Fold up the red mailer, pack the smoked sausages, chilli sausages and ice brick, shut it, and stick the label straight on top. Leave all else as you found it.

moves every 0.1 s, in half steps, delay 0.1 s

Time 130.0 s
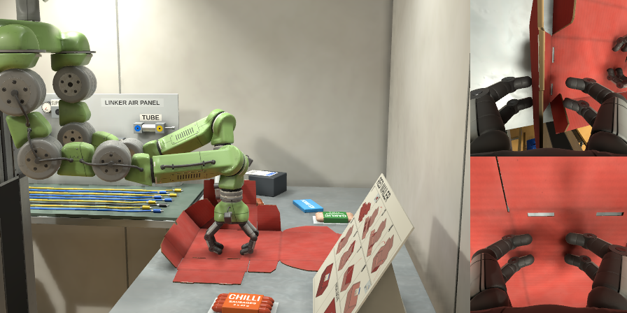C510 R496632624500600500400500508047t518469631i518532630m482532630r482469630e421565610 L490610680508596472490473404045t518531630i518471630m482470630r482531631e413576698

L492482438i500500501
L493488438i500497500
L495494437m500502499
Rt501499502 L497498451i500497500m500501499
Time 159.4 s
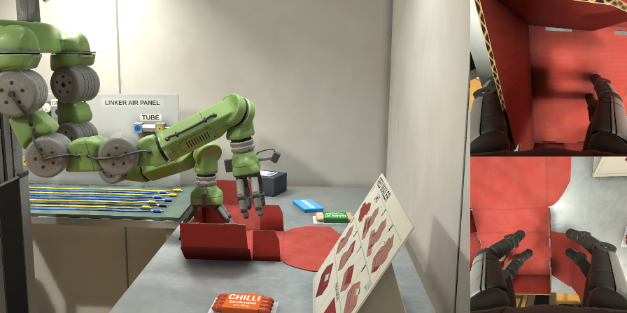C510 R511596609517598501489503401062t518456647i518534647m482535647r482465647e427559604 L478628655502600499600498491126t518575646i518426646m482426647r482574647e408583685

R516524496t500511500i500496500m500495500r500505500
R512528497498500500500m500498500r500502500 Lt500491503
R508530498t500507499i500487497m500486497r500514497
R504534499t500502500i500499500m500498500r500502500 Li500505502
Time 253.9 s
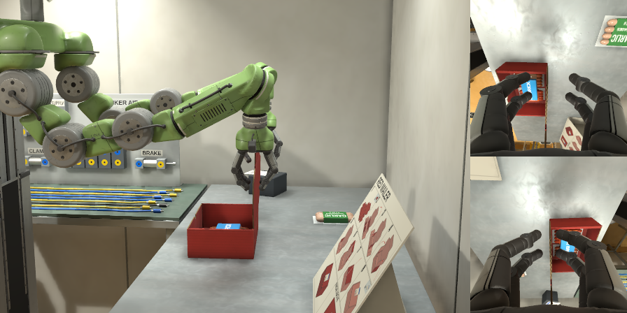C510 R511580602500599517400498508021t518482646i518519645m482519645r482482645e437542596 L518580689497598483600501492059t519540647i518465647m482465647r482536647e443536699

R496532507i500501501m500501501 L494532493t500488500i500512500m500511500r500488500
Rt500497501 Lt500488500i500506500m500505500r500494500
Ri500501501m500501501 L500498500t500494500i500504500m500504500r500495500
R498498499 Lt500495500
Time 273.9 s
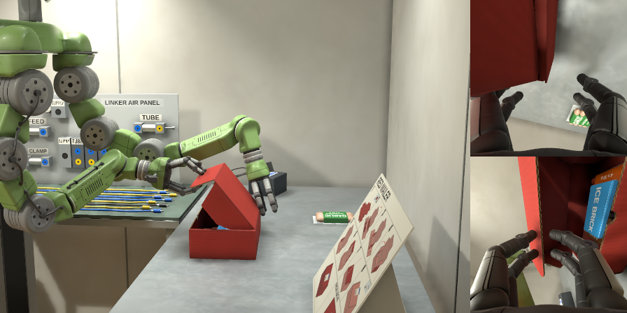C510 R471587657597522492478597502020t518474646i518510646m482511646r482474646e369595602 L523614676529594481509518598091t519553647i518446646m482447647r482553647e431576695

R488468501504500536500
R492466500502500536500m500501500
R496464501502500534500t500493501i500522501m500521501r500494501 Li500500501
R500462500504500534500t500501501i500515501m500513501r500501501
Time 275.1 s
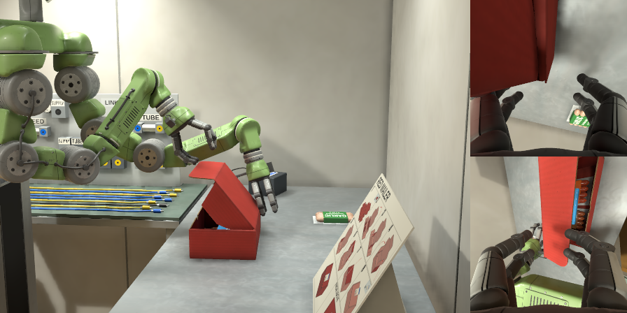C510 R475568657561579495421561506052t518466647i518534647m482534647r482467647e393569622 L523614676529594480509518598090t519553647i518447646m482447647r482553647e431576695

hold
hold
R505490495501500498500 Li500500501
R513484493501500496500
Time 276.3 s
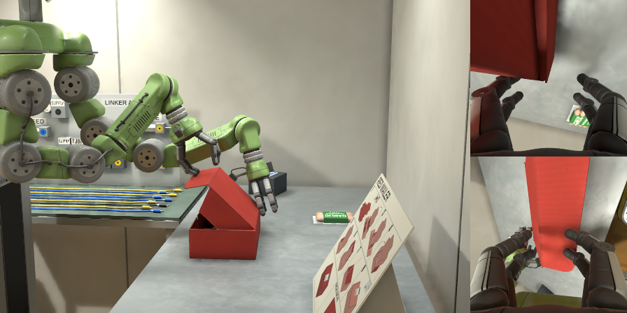C510 R475580657545589496411545507051t518466647i518533647m482533647r482466647e397569621 L523614676529594481509518598090t519553647i518447647m482447647r482553647e431576695

R492550500i500501500
R496548499499500496500m500502500
R500538500497500480500
R504528499497500470500i500501500
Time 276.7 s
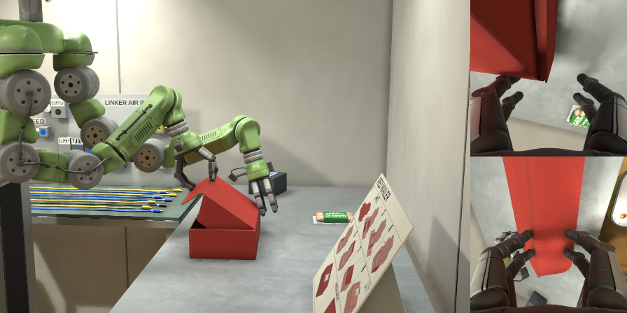C510 R474589657541591497409541507052t518466647i518534647m482534647r482466647e395573620 L523614676529594481509518598090t519553647i518447647m482447647r482553647e431576695

R510524498497500470500
R518524498499500478500
R528520495500500500500i500499500
R534516496501500520500m500499500
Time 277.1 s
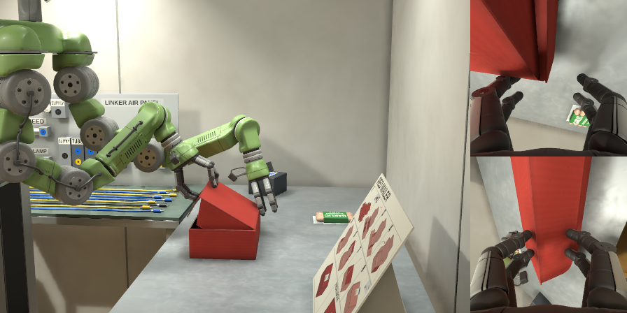C510 R476595657557582495418557507053t518466647i518535647m482535646r482466647e389583618 L523614676529594481509517598089t519553647i518447647m482447647r482553647e431576695

R534514496503500528500i500498500 Li500499500
R528518495504500526500m500498500
R507522496502500510500i500497500m500497500
R489526498500500498500
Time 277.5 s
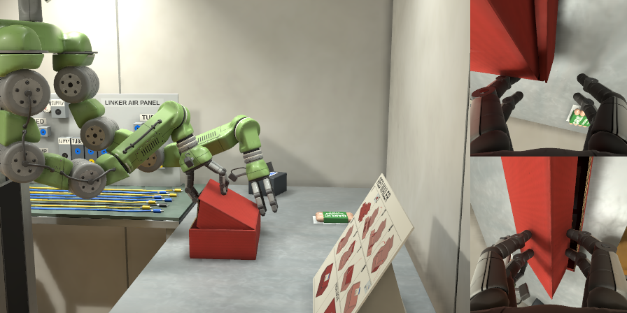C510 R482599656542591497409542508055t518466647i518536647m482536646r482466647e399578621 L523614676529594481509517598090t519553647i518447647m482447647r482553647e431576695

R484524500500500508500i500496500m500496500 Li500500499
R487520499502500526500i500495500m500495500
R492518500504500536500t500503500m500494500
R494520499505500538500t500504500i500494500r500505500
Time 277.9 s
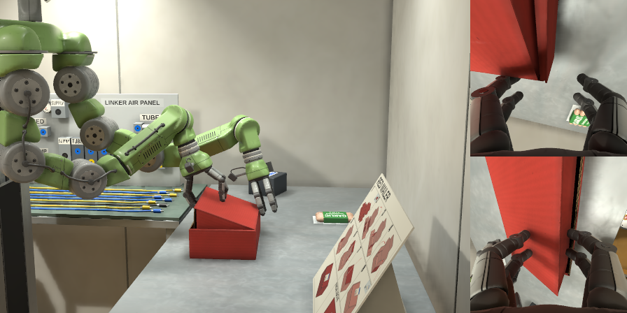C510 R480604656534594497406534508058t518463647i518537647m482537647r482463647e400578621 L523614676529594481509517598089t519553647i518447646m482447647r482553647e431576695

R496526499504500536500i500493499m500493499 Li500499500
R496528499503500530500t500503500r500506500
R496520499500500518500m500494499r500507500
Ri500495499r500508499
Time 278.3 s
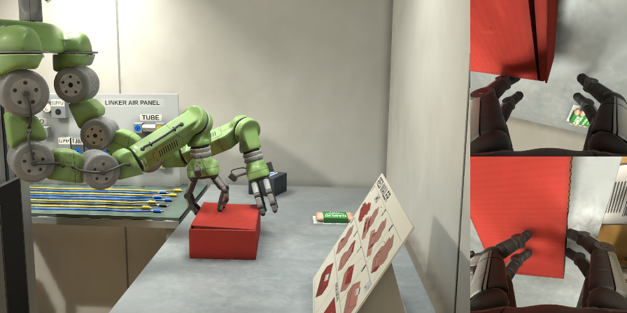C510 R478608656511599500401511509052t518466647i518534647m482534647r482462647e408572622 L523614676529594481509517598090t519553647i518447646m482447647r482553647e431576695

Rr500510499
Rt500499500
R497504497t500504500i500495500m500495500r500505500 L498494500t500497500i500503501m500502500r500497500
R498470492501498504500t500506499r500506500 L505466513500500502500t500491500i500509501m500508500r500492500
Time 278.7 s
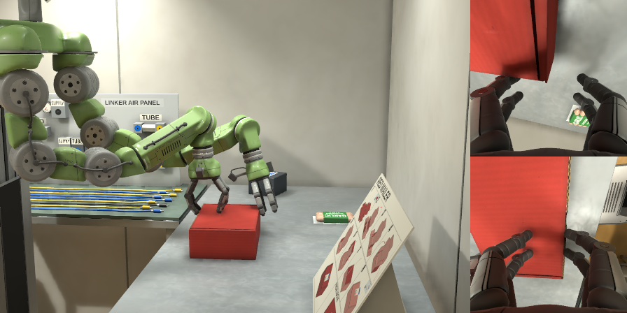C510 R478608657508600499401508509050t518467647i518533646m482533646r482465646e409571622 L523614676529594481509517598090t519553647i518447646m482447647r482553647e431576695

R502434483503498503500m500495500 L508436527t500488500i500513500m500511500r500488500
R512426456508500500500t500505500i500496500m500495500r500505500e509444477 L492424545501500504500i500511500m500511500r500488500e516480508
R518448428515500501500t500504500i500496500m500495500r500504500 L470426556501500506500t500494500i500511500m500511500r500488500
R522464411517500502500t500504500i500496500m500495500r500504500 L462432565501504506500t500496500i500512500m500512500r500488500
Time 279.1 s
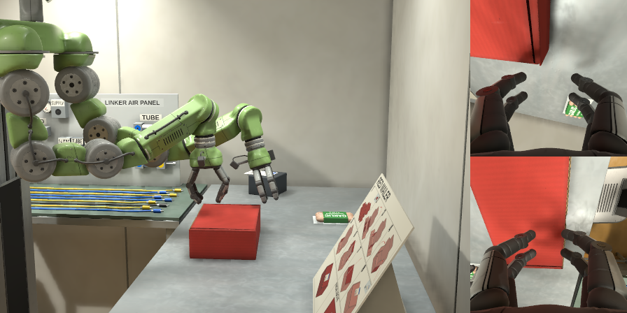C510 R480599652506600502401506508039t518473646i518528646m482528646r482470646e410564620 L524604682528594481508517598068t518542647i518458647m482457647r482542647e434572697

R525474406517500504500t500505500i500496500m500495500r500504500 L459442569503510505500t500496500i500505500m500511500r500495500
R528480403519498504500i500496500m500495500r500504500 L454460577506518501500t500491500i500505500m500505500r500495500
R529480405519498502500t500504500i500496500m500495500r500504500 L452476581507526496500t500495500i500503500m500504500r500497500
R525478406517500502500t500504500i500496500m500495500r500504500 L450488584509530494500t500495500
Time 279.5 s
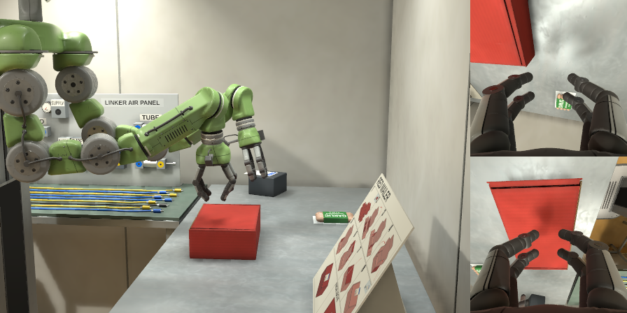C510 R487592630503598518400502508028t518479646i518522646m482521646r482476646e414559606 L513591699525595481518514597051t518534647i518467647m482468647r482533647e430569706

R523478406517500502500t500504500i500496500m500495500r500504500 L450494584508532492500i500504499m500505499r500496499
R525478406517500502500t500504500i500496500m500495500r500504500 L450498584510532489500t500493499i500510498m500510498r500490498
R524482410517500502500t500504500i500496500m500495500r500504500 L450498584510532489500t500499500i500502500m500501500r500498500
R513488443510500500500t500504500i500496500m500495500r500504500 L452498581510532491500t500499500i500498500m500497500r500502500
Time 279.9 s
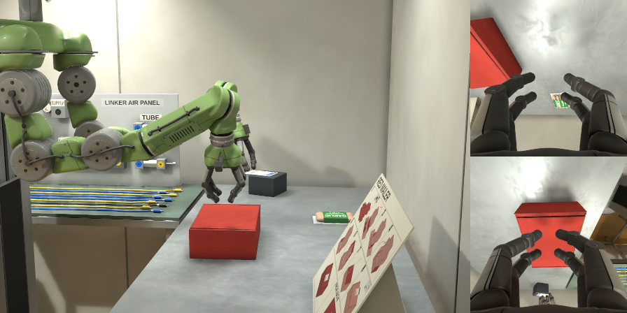C510 R492588613501596530400499508019t518483646i518518646m482516646r482480646e419555598 L504590715527594481538507592042t518531647i518472646m482473646r482528646e423570711

Rt500504500i500496500m500495500r500504500 L452496583512532491500i500495501r500505501
Rt500504500i500496500r500504500e500486502 L450496584512532491500e463480525
Ri500496500r500504500 L450496584510532491500
R496498501500500500500i500496500r500504500 L450496584510532491500
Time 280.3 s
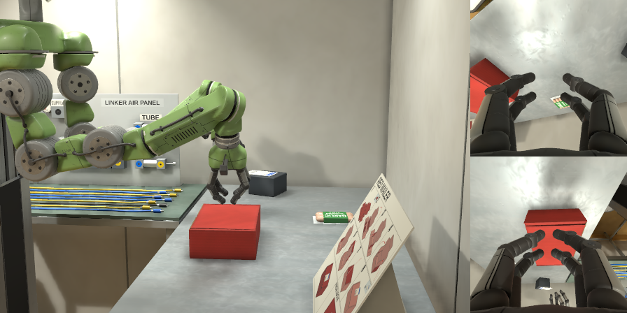C510 R494587606501594534400499508010t518488646i518514646m482511646r482484646e421552594 L494589733530594482559497581043t518530646i518470647m482471646r482529646e414568717

Rr500504500 L452496583512532491500
R500500498t500502499i500497499m500496498r500503499 L453496581512532491500
Rt500508497i500490496m500488495r500510496 L456496574512528491500
Rt501500500i500499500m500499500r500501500 L470498546509518494500
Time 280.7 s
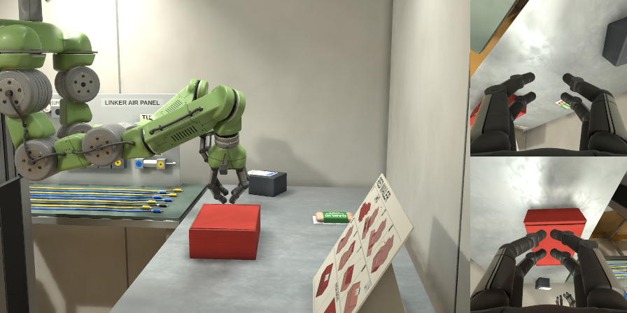C510 R494586606501594534400498508003t518491646i518510646m482508646r482489646e421552594 L482588753532593482578485561043t518530646i518470647m482470646r482530647e406565724

Rt500502499i500495498m500496498r500505498
Rt500497502i500503502m500505502r500499502
hold
Rt500498501 L500498498
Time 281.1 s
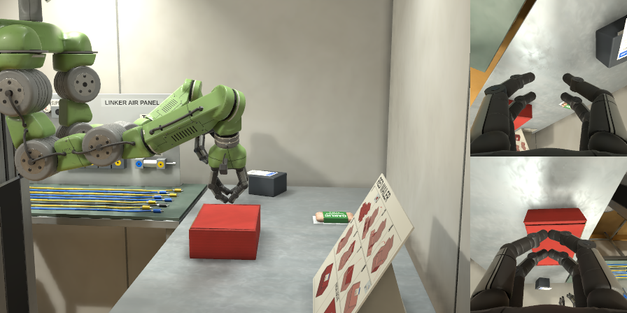C510 R494586606501594534400498508000t519492645i518507645m482506645r482491645e421552594 L480588757533593483580482557043t518530646i518470647m482470646r482530647e406565725

hold
B502500499
B510502495
B522504490
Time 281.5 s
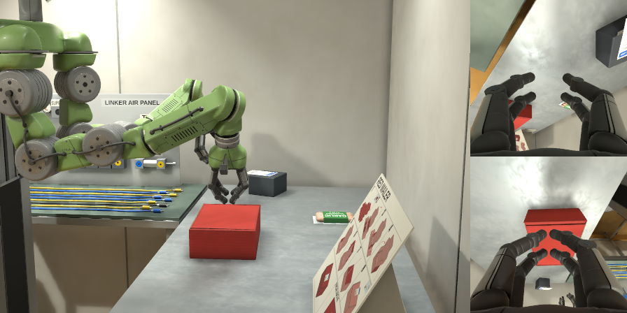C510 R494586606501594534400499508004t518490646i518509647m482509646r482490647e422552594 L481588757533593483580482557043t518530646i518470647m482470646r482530647e408565724

B533505486
B541506482
B546507479
B549508477
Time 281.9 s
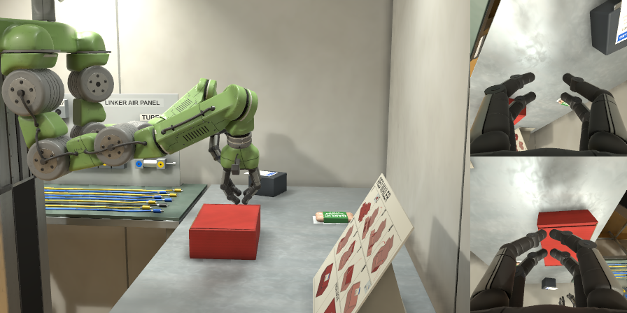C510 R507586601503594534401499513004t518490646i518509647m482509646r482490647e436552591 L501588752532593481583482553043t518530646i518470647m482470646r482530647e428565723

B549508478
B546507479
B541506482
B533505485
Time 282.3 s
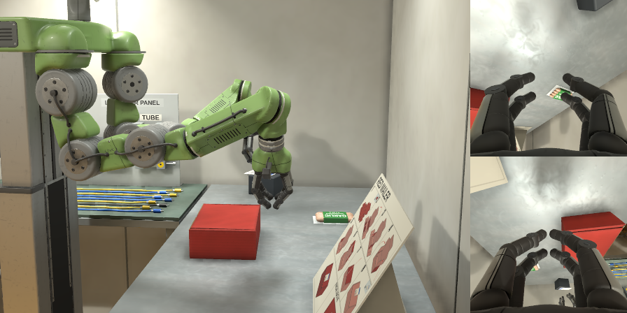C510 R523587593505594534402498518004t518490646i518509647m482509646r482490647e448552589 L526589745531593480586482548043t518530646i518470647m482470646r482530647e448565720

B523504489
B511502494
hold
hold
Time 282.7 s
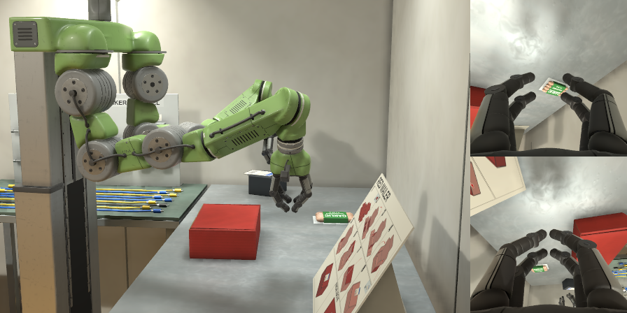C510 R533587588506594534402498522004t518490646i518509647m482509646r482490647e457552586 L540589740530593479588482545043t518530646i518470647m482470646r482530647e460565718

hold
hold
hold
hold
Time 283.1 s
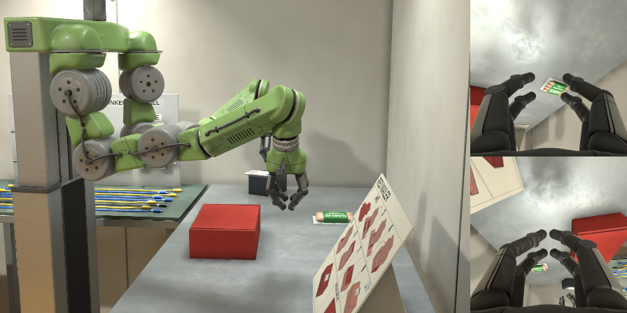C510 R531586588506594533402499522004t518490646i518509647m482509646r482490647e457552586 L538588740531593479587482545043t518530646i518470647m482470646r482530647e460565718

hold
hold
hold
L493498504502502500500
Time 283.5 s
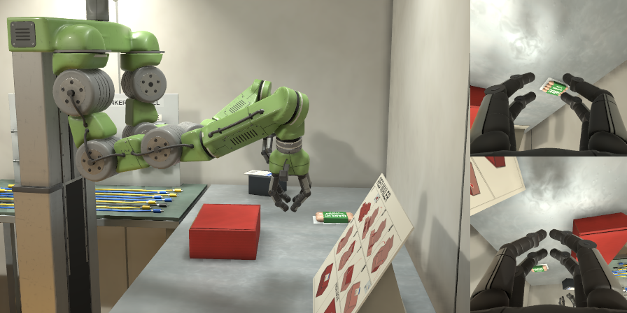C510 R531586588506594533402498522004t518490646i518509647m482509646r482490647e457552586 L539588740530593479588482545043t518530646i518470647m482470646r482530647e460565718

L481502531505514495500
L467504561508526490500
L459504578509530487500
L455504579512532489500
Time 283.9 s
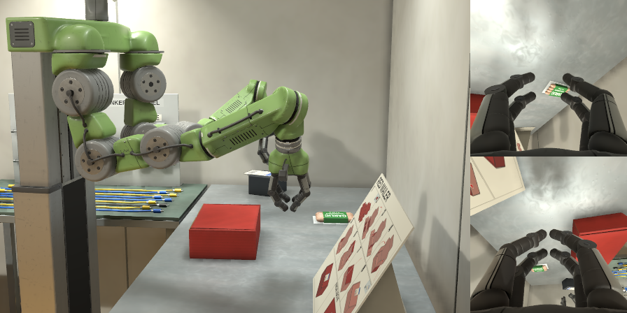C510 R532587588506594534402498522004t518490646i518509647m482509646r482490647e457552586 L535589747532592479591477535043t518530646i518470647m482470646r482530647e458564720

L454504577512532489500
L456504576512532489500
L456504576514532489500
L456504576514530489500
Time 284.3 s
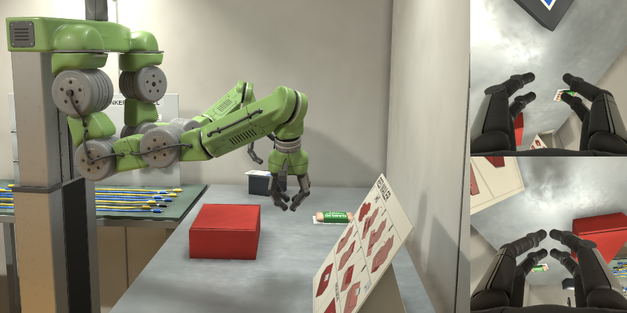C510 R531586588506594534402498522004t518490646i518509647m482509646r482490647e457552586 L526590764534591478594467511043t518530646i518470647m482470646r482530647e454562726

L456504576514530489500
L456504576513532487500
L455504579514532489500
L454504577514530489500
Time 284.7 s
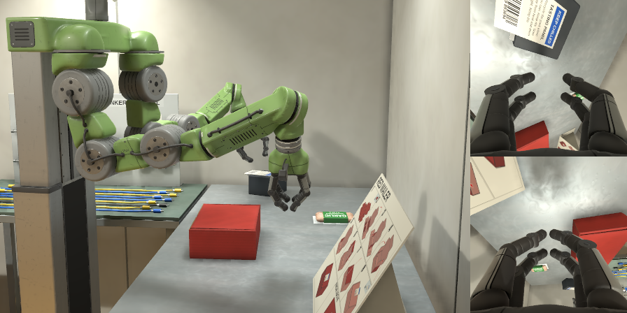C510 R531586588506594534402498522004t518490646i518509647m482509646r482490647e457552586 L515592783538590478589458482043t518530646i518470647m482470646r482530647e451558736

L456504576514530489500
L459504569514528489500
L473500541511518493500
L489498513
